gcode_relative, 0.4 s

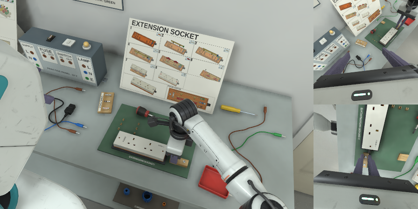R 453 -230 36, 0 0 -100, 100 5 0, 16. L 413 204 266, 52 -39 -76, -61 -80 0, 128. Camera 51 -293 821, 59 21 -78, 36 -93 3

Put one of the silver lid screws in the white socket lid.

T1 G91 G1 X-0.2 Y-0.3 Z-0.5 A-0.2 B-0.4 C0.0 S0.4
